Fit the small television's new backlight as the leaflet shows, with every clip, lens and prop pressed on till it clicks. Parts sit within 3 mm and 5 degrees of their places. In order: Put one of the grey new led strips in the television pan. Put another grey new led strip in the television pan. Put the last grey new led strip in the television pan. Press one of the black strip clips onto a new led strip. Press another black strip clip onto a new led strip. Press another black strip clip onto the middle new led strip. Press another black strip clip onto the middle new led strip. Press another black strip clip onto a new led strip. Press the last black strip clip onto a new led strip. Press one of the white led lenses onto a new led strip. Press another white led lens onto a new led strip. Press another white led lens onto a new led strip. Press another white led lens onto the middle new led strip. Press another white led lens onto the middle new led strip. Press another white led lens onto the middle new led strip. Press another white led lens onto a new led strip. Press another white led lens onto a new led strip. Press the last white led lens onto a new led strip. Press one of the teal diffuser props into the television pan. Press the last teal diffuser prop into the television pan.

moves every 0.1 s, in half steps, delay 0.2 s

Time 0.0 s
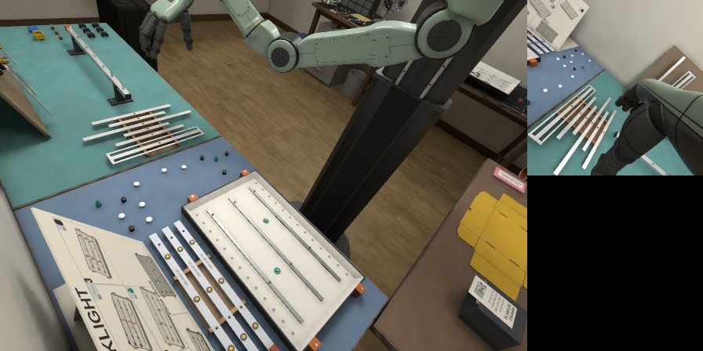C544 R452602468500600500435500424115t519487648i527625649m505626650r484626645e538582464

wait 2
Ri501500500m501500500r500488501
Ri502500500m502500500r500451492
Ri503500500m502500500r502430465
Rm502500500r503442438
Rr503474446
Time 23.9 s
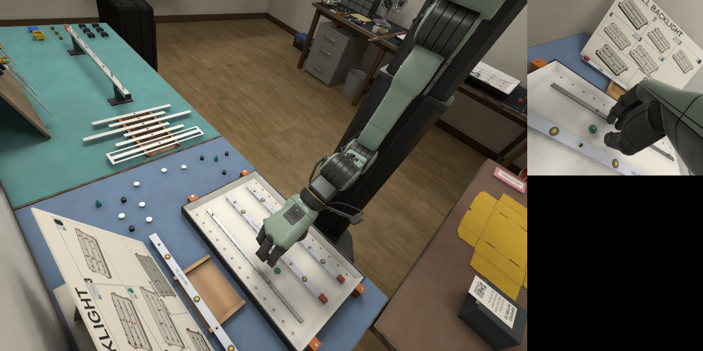C544 R544653330496600496423494436015t520539649i531573650m508573650r487548580e614633417

R420492427497500503500
R420494427
R426496430
R432498435497500503500
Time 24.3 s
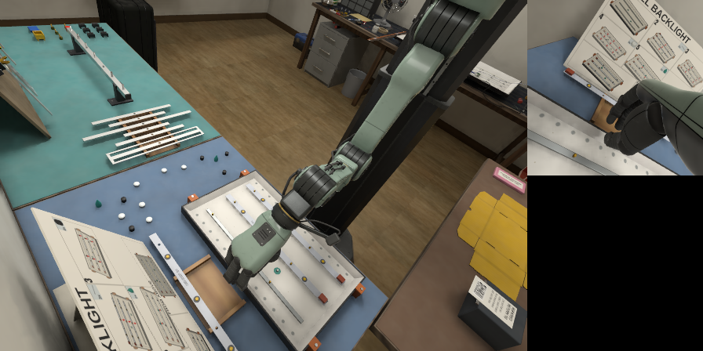C544 R526652314495600496423494436015t520539649i531573650m508573650r487548580e600625401

R445502450
R464506468
R483508483
hold
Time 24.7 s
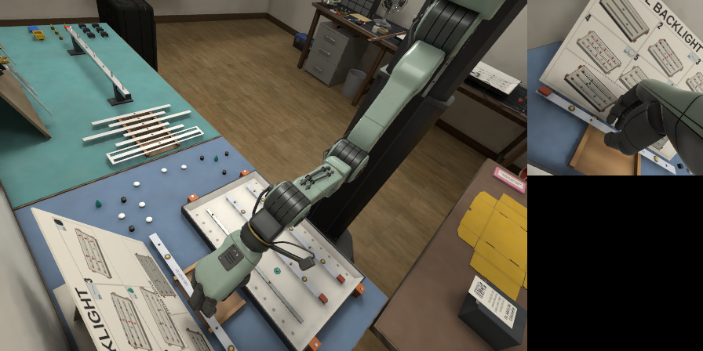C544 R511652300495600496423494436015t520539649i531573650m508573650r487548580e588615389

R500502500
hold
hold
R500512500
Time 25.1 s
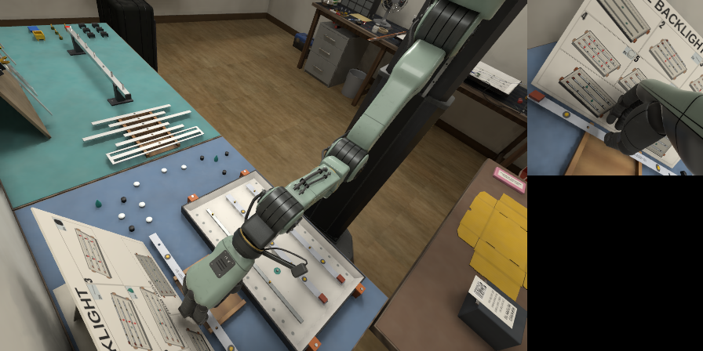C544 R509653298494600495423493436015t520539649i531573650m508573650r487548580e587614388

R500524500
R502528501
R500526500
R500522500
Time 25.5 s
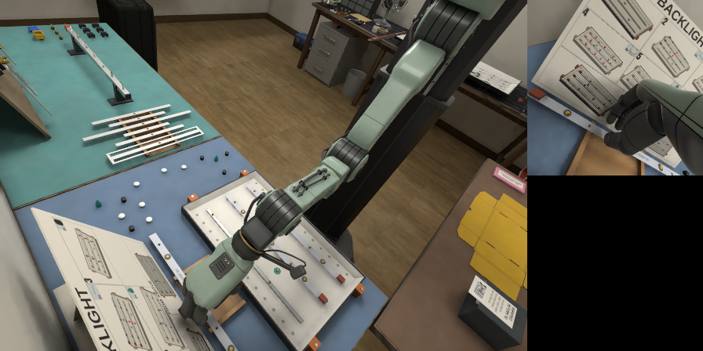C544 R509655298494600495423493436015t520539649i531573650m508573650r487548580e587614388

R500516500t500503500i500499500m500498500
R500510500t500506500i500496500m500495500
R500506500t500503500i500496500m500495500
Rt500500499i500495500m500500499
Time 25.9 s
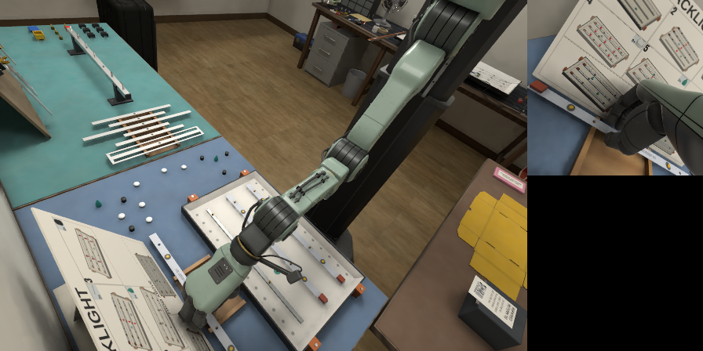C544 R509660298494600495423492436014t520540649i531573650m508572650r487548580e587615388

Rt500504499i499500500m500498499
Rt501509497i499499499m500496498r500500499
Rt501511498i499499499r500500497
Ri500498499r500500496
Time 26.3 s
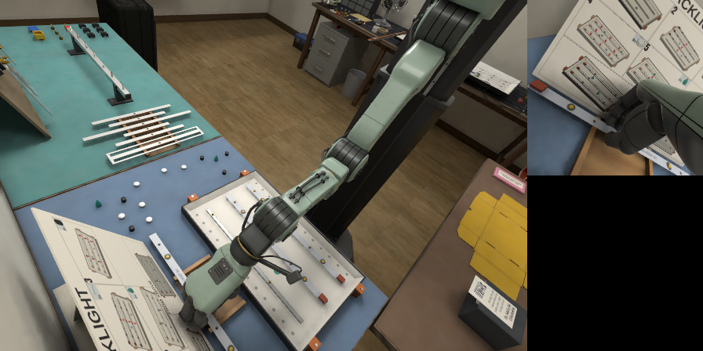C544 R509660297494600495423492436011t519540649i531569650m508571650r487548580e587615388

Rt501508498
R500506500r500500497
R500504500
Rr500501498
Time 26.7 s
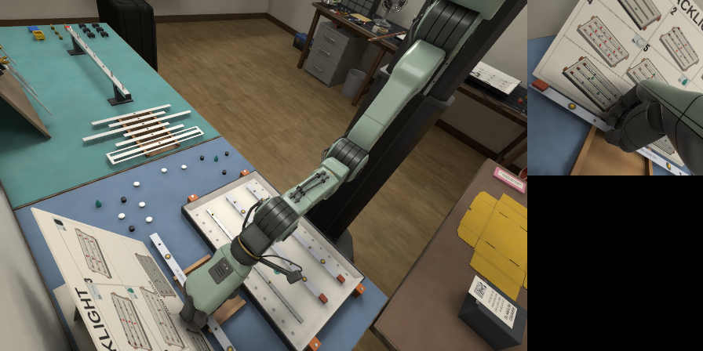C544 R509660297494600495423492436007t520544649i531569649m508570649r487548576e587615388

Rt500506499i500499500m500496499r500501498
R500502500i500498500m500495499r500501498
R500500500t500507498r500501497
R500500500t501508497i499497499m499494497r500501497
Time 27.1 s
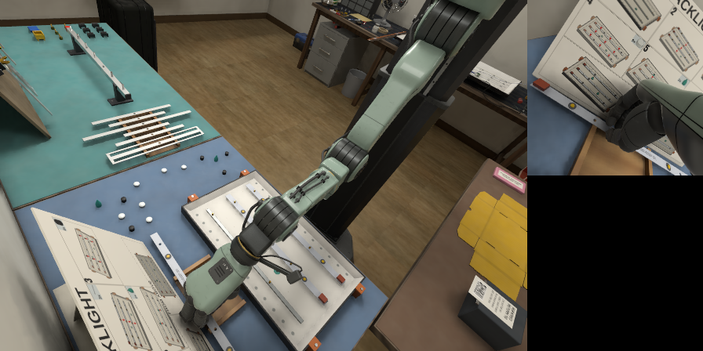C544 R509660297494600495423492436003t520547648i531568649m508570650r487549573e587615388

Rt501507497i499497499m499494497r500501497
R502500501t501507498
Rr500501498
hold
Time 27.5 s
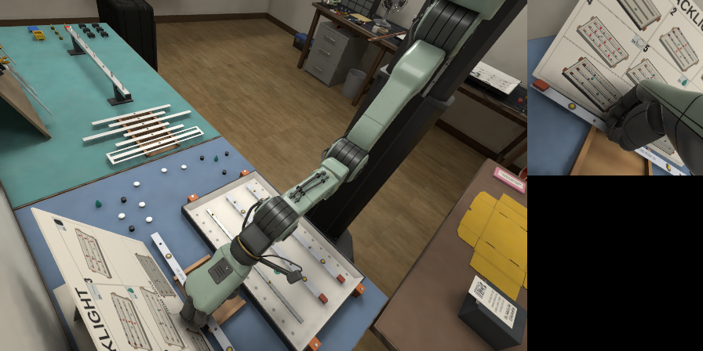C544 R509660297494600495423492436000t519550647i530566649m508569650r487551569e587615388

hold
R500498500
hold
R498494499
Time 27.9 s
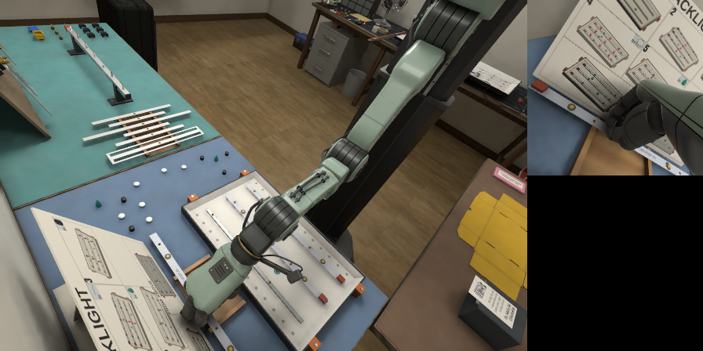C544 R509660298494600495423492436000t519550647i530566649m508569650r487552568e588615389

R500490500
R500482500
R505476504
R520468516
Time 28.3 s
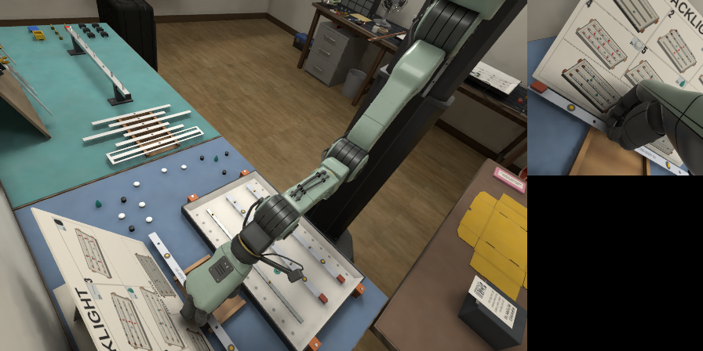C544 R509658298494600495423492436000t519550647i530566649m508569650r487552568e587615388

R540470533
R558480549
R569490561
R572496566
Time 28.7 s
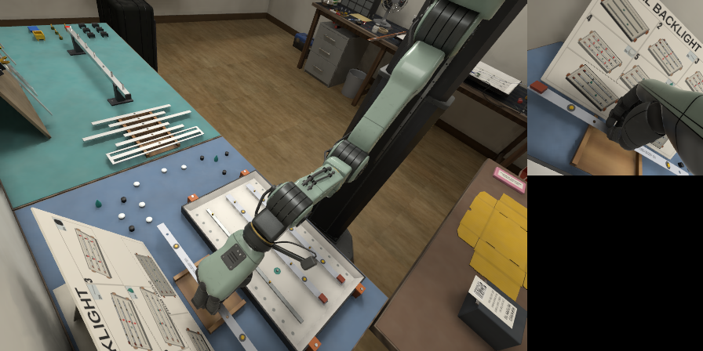C544 R515652303493600495423492436000t519550647i530566649m508569650r487552568e591618391

R571498568
R563498562501500498500
R552498553
R538500539
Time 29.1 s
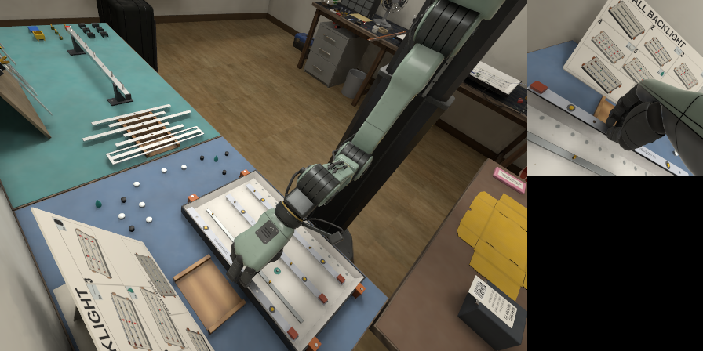C544 R530650317493600494423491436000t519550647i530565649m508569650r487552568e602627404

R525502526
R511502512
hold
R500500500
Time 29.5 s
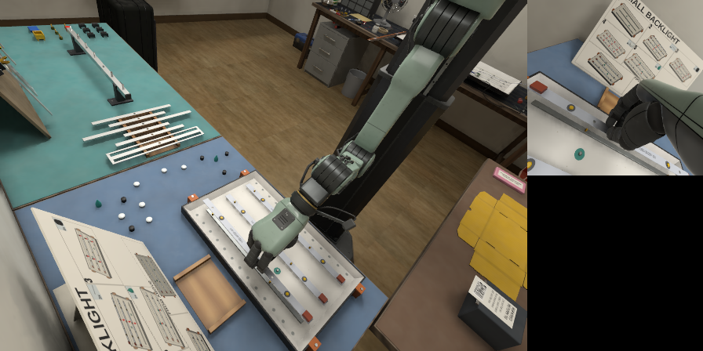C544 R538650324493600494423491436000t519550647i530565649m508569650r487552568e609631412

hold
R499502502
R500512503
R502524501
R502528501500502500500
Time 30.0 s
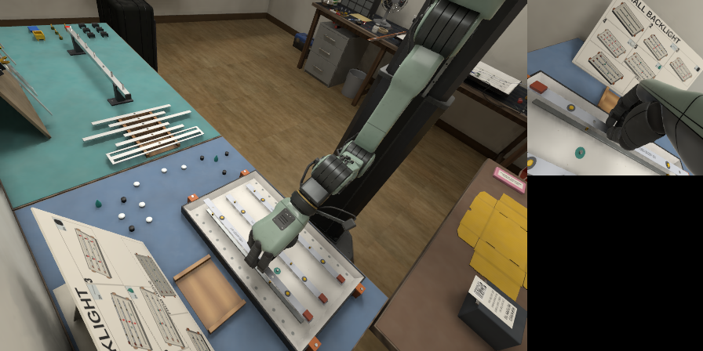C544 R538650325494600495423492436000t519550647i530565649m508569650r487552568e609631412

R503528503
R502522501
R500516500
R500512500
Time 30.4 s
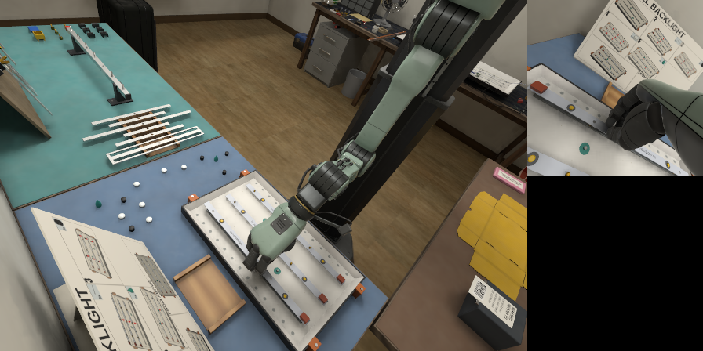C544 R538656325494600495423492437000t519550647i530565649m508569650r487552568e611632414

R500512500
R500508500
hold
hold
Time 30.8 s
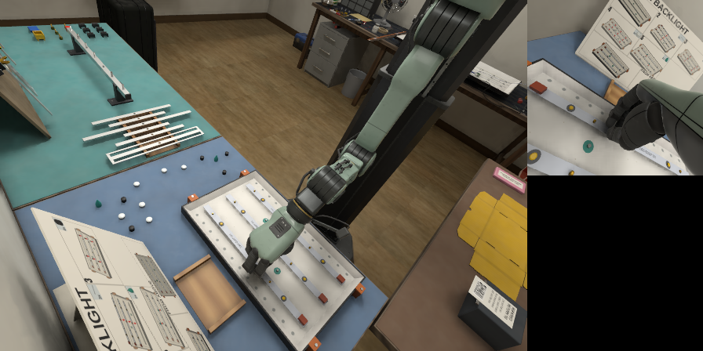C544 R538659325494600495423492437000t519550647i530565649m508568650r487552568e612632415

Rt501505498i500499500m500495498
Rt501499500i500502501m500499499r500498505
Rt501492501i501506501m500503500r500499506
Rt500490501i501507501m500504500r500497509
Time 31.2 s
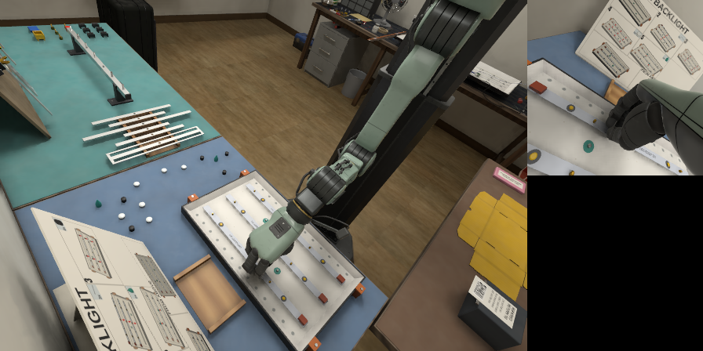C544 R538659325494600495423492437000t519550647i530565649m508569650r487552568e612632415

Rt500489502i501508501m500504500r500498508
Rt500491501i500503500
Rt500497500i500501500
Rt501500500
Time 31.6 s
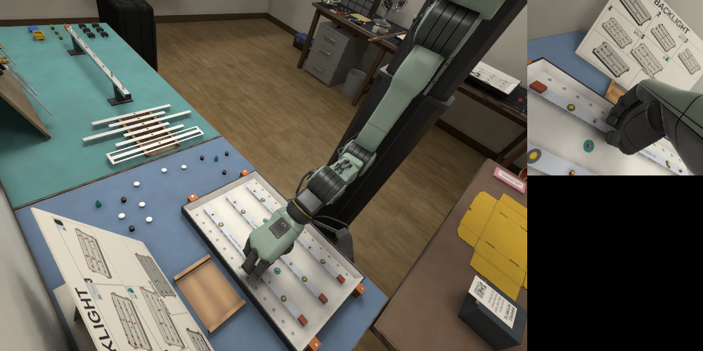C544 R538659325494600495423492437012t519541648i531572650m508572650r487548577e612632415

Rt500502500
R500498500
hold
R500498500
R500496500
R500494500
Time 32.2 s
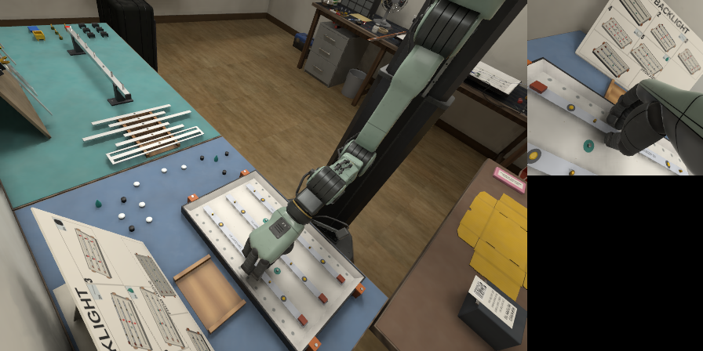C544 R538659325494600495423492437015t520539649i531573650m508573650r487548580e612632415

R500488503
R498478506
R494468521
R487462541
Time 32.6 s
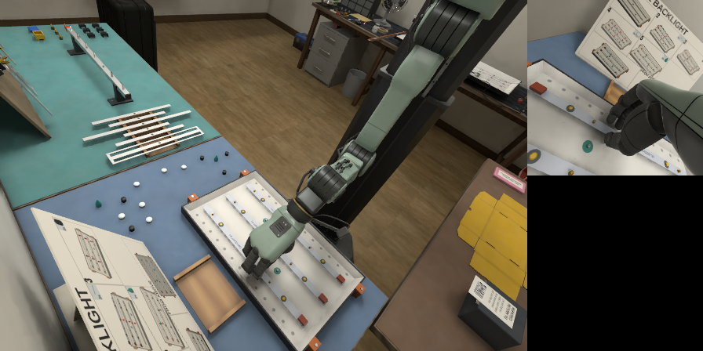C544 R538658325494600495423492437015t520539649i531573650m508573650r487548580e612632415

R485466547
R489476540
R493488525
R497496510
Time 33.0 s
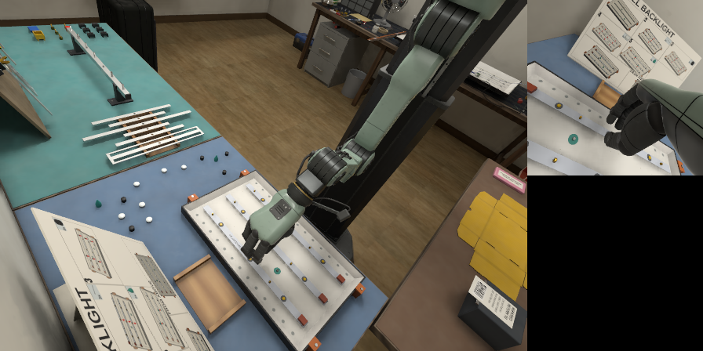C544 R536650332494600495423492437015t520539649i531573650m508573650r487548580e611632417

hold
hold
hold
Rt500495501i500507502m500496497
Rt499479503i498524504m498483483
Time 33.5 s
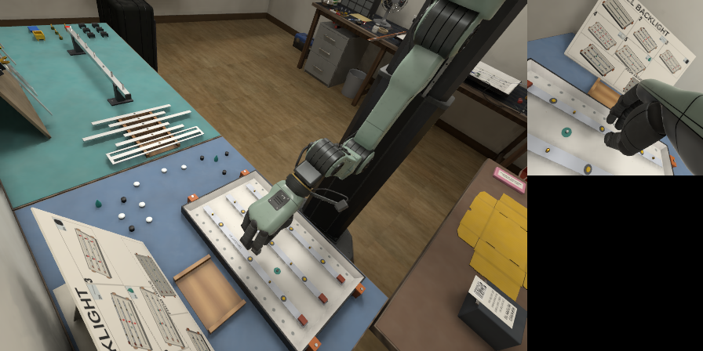C544 R535649336494600495423492437015t520539649i531573650m508573650r487548580e611632418

Rt500465502i495538502m499479462
Rt500456498i492538498m500487452
Rt501468496i494528495m501498462
Ri494514496m501501480
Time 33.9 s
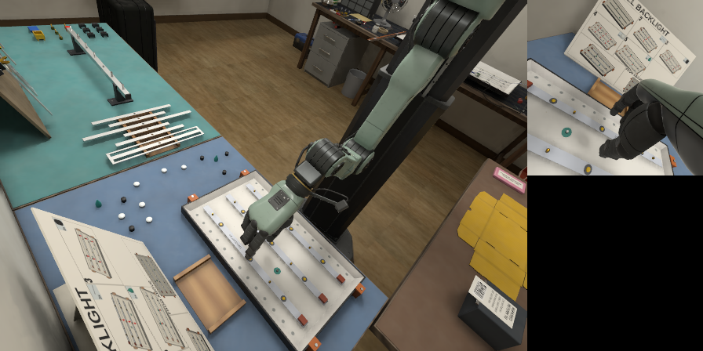C544 R535649336494600495423492437047t519512652i528605654m507553620r487548580e611632418

Rt500494498i496505498m501500492
hold
R499498502t500505501i499499500
R498494506t500509501i499495501
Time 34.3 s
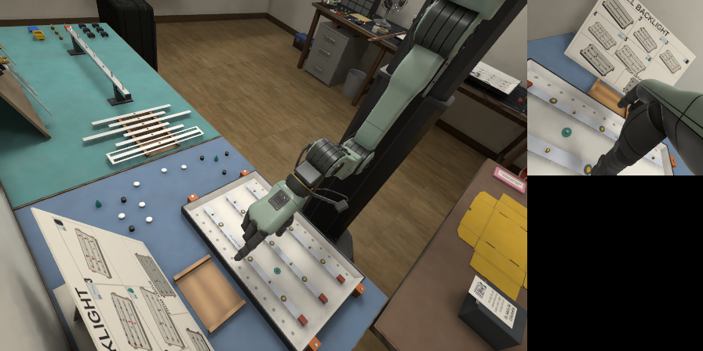C544 R535649336494600495423492437082t519488648i520625649m508553590r487548580e611632418

R496492515t500512501i500492501
R490494531t500511500i500491501
R486496546500502500500t500511500i500490500
R484498561500506500500t500510500i500490500
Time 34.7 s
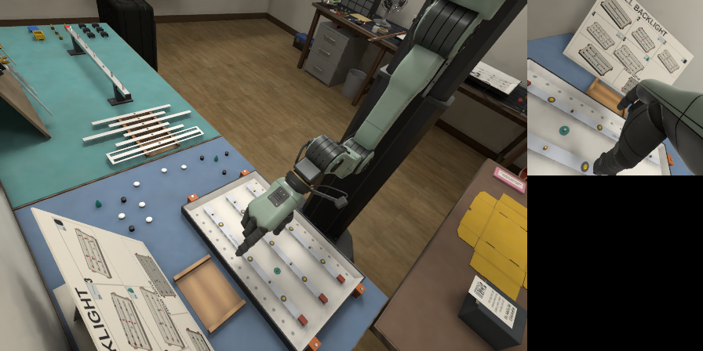C544 R534648338494600495423492437067t520499649i519617650m508553589r487548580e611633418

R481500575500510500500t500509497i500490500
R477500579501512498500t500510490i500490496
R476500581501512498500t501511483i500490490
R477502579501512498500i501490485
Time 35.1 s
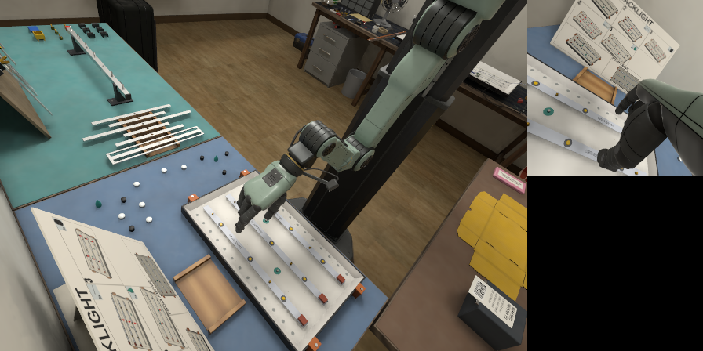C544 R530647353494600495420492441048t520512647i520604650m508553589r487548580e614634424

R479502580503512500500t502505490i502491485
R477502582503512500500t501506496i502491491
R477502582503514500500t501509497i502491496
R477502579501514498500t500510499i501490499
